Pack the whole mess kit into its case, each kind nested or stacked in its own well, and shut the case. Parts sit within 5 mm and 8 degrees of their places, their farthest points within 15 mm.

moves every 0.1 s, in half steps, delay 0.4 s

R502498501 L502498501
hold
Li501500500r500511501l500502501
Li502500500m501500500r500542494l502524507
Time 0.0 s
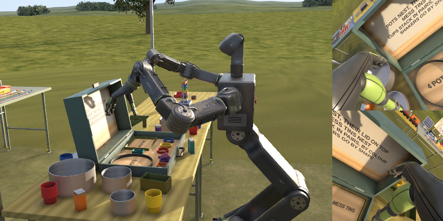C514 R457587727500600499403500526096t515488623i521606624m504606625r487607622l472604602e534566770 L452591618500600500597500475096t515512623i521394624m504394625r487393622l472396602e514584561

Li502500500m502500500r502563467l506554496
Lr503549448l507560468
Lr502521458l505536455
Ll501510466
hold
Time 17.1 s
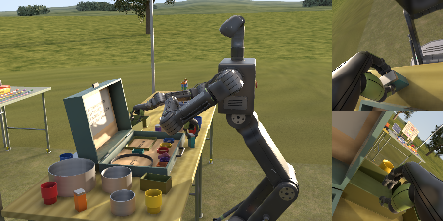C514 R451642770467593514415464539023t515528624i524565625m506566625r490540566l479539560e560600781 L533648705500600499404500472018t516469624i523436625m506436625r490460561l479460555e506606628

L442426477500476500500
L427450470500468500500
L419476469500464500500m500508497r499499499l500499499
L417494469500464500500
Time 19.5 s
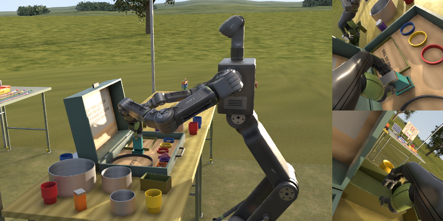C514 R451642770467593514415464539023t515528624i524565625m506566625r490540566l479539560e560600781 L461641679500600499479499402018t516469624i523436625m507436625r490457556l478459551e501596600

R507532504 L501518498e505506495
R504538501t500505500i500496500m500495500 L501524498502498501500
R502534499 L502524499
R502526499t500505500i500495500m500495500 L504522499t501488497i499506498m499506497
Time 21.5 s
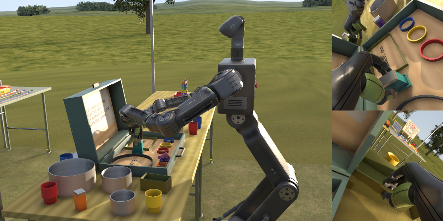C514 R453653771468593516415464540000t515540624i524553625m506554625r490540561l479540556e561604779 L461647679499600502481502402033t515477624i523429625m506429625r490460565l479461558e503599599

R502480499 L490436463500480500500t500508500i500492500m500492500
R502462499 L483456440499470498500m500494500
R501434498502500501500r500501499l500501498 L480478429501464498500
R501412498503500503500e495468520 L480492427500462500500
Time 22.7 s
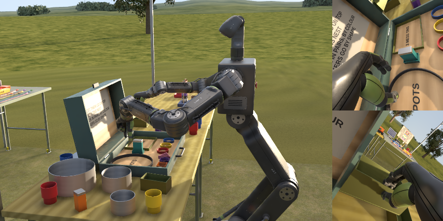C514 R453617771465592517417461539000t515540624i524554625m507555626r490542556l478542551e560591786 L451631648499600502536502407049t515485624i523421625m506421625r490460566l478461559e512591572

R608478493501492502500e584478541 L481498431500462500500
R605492475501490502500 L481500431500462500500
R581498442500490500500 L480498429500462500500
R550498411500490500500 L478498427498462501500
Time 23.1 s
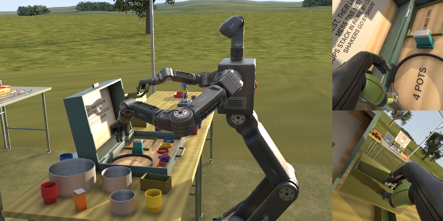C514 R466600771462591517417459536000t515540624i524554625m507555626r490542556l478542551e569584794 L446631633498600501561502421049t515485624i523421625m506421625r490460566l478461559e518587564

R517500391500490500500m499490495r500501499 L475500426498462499500
R497500387500490500500 L478502427499462498500
R489500385500492500500e406530447 L478500427500462500500
R490504389501492502500e413530441 L481498431500462500500
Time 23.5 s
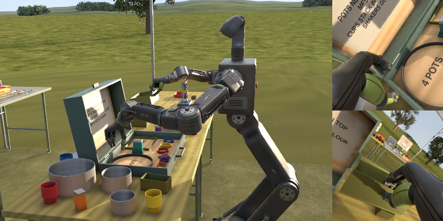C514 R484599760460591515414458530000t515540624i524554625m507555626r490542556l478542551e578583797 L442631617498600500581501442049t515485624i523421625m506421625r490460566l478461559e523584558

R493516392501492502500e422532437 L483496430500462500500
R494534398499492502500e438536434 L483498430498462501500
R494556410499494502500e458542439 L480498429498462501500
R494576427499494502500e480546450 L479498431500462500500
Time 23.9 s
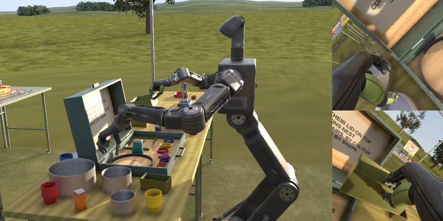C514 R481600736460591512413458524000t515540624i524554625m507555626r490543556l478542551e560590787 L436632602499600500594501467049t515485624i523421625m506421625r490460566l478461559e526582555

R497594451t504515495m498489494e502548464 L481498433500462500500
R500602471e518546476 L481496433500462500500
R501596487 L481496431498464501500
R503588497 L481498431498462501500
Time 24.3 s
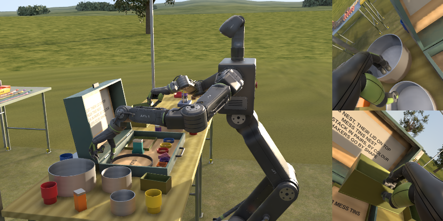C514 R479612716459591510412458520000t515540624i524554625m507555626r490543556l478542551e550599774 L432632586499600499600501495049t515485624i523421625m506421625r490460566l478461559e527581554

R502566501 L481498431500462500500
R502542501 L479498431500462500500
R502516501 L479498431500462500500
L481498431498462501500
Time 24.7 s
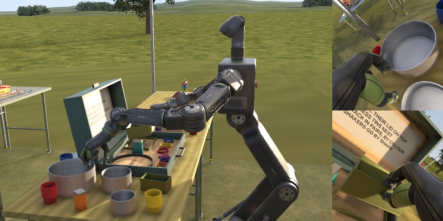C514 R479634712459591510412458520000t515539624i524554625m506555626r490543556l478542551e555608771 L427632571500600499597501523049t515485624i523421625m506421625r490460566l478461559e525581555

R502496501 L481496431498462501500
L481500433498462501500
L484512442498468501500
L488528456498476501500
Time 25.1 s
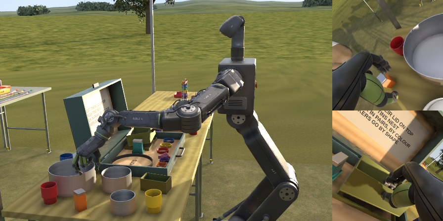C514 R479640712459591510412458520000t515539624i524554625m506555626r490543556l478542551e557610770 L422632556500600500587500549049t515485624i523421625m506421625r490460566l478461559e521582559

L495534474498486501500
L502530491
L504516499
hold
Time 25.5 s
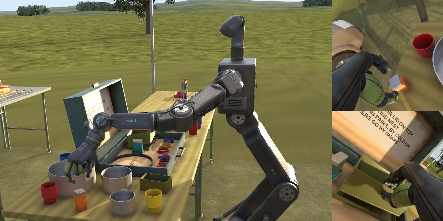C514 R479640712459591510412458520000t515539624i524554625m506555626r490543556l478542551e557610770 L418635543500600500573500568049t515485624i523421625m506421625r490460566l478461559e513583567

L503498503
hold
hold
hold
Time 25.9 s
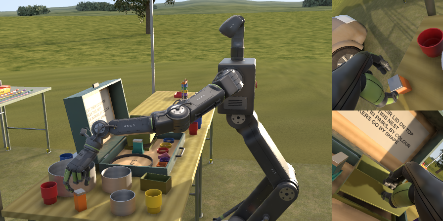C514 R479640712459591510412458520000t515539624i524554625m506555626r490543556l478542551e557610770 L418640541500600499571501570049t515485624i523421625m506421625r490460566l478461559e512585569

R503496503 L503494503
R504496505 L505494505
hold
hold
L502496501
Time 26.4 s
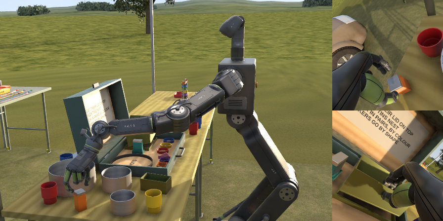C514 R479640712459591510412458520000t515539624i524554625m506555626r490543556l478542551e557610770 L418640542500600499571501570049t515485624i523421625m506421625r490460566l478461559e512585569

hold
R502498501501500502500 L502500501
R504500501502502506500 L502508501
R504502499503504510500 L502518501
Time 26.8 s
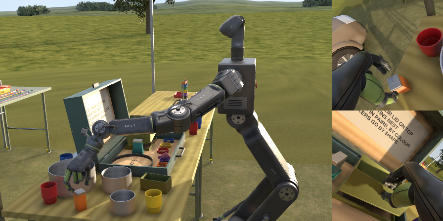C514 R479640712459591510412458520000t515539624i524554625m506555626r490543556l478542551e558610771 L418640542500600499571501570049t515485624i523421625m506421625r490460566l478461559e512585569

R504504499503504510500e498506492 L504528501
R504506499503504510500m500489493 L504532499502500499500t500489500i500510500m500511500
R504504499503504512500 L502526501t500496500i500502500m500502500
R504504499503506512500 L502516501t500497500i500502500m500502500
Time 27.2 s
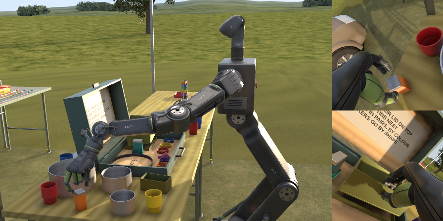C514 R479641712456589511413455521000t515539624i524554625m506555626r490543556l478542551e558611770 L418643542500600499571501570049t515485624i523421625m506421625r490460566l478461559e512586570

R504504501503506512500 Lt500497500i500505500m500505500
R506506500503506512500 Li500505500m500505500
R506506500503504512500 Lt500496500i500505500m500505500
R504510499503504510500 Lt500501500i500501500m500501500
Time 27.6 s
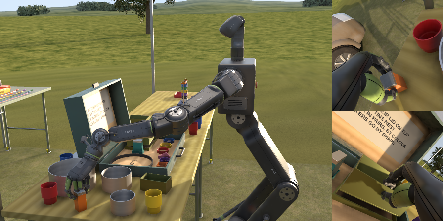C514 R479642712451586515417449522000t515539624i524554625m508555626r490543556l478542551e559613768 L418649542501600500571500570039t515480624i523425625m506425625r490460566l478461559e511588572

R502518499502502508500 Lt500494499i500503500m500504499r500500499
R502526501 Lt501487497i500505499m500506498r500500497l501500497
R502526501 Lt501483496i499507498m500508497
R502520501t502508497i499495498m498494496e498502494 Li499507498r500500497
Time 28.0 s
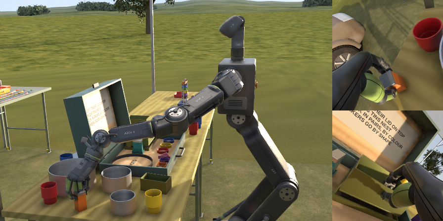C514 R479645712445582519422442524000t515539624i524554625m508555626r490543556l478542551e560616766 L418649542501600500571500570032t515478624i523431625m506430626r490460566l478461559e511588572

Rt500501500i500499500m500499500 Lt501484496i499509498m499509497r500500497l501500498
Rt500498500i500502500m500502500 Ll500500498
R502498501500502500500t500496500i500503500m501504500 Li499508498r500500497l500500498
R502500501t500491500i501509500m500508499r500499502l500499501 Ll500500498
